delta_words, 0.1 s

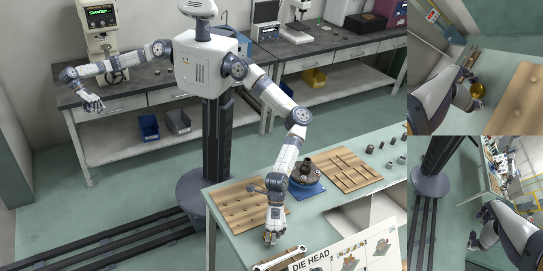R -569 913 1363, -5 97 -25, 98 0 -18, 22, tips 16 21 107, 17 72 108, 7 44 74, -10 40 66, -22 39 60. L 249 1090 755, 0 100 0, 11 0 99, 54, tips 15 -13 125, 23 -81 126, 6 -81 125, -10 -40 66, -22 -39 60. Base. Camera 1906, 0 61 79, 100 1 0

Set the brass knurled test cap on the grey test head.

R right 0 open 1t500500501i500501500m500500500r500500500l500500500 L right 0 close 10t500495500i500505500m500505500r500500499l500500500 B500500500
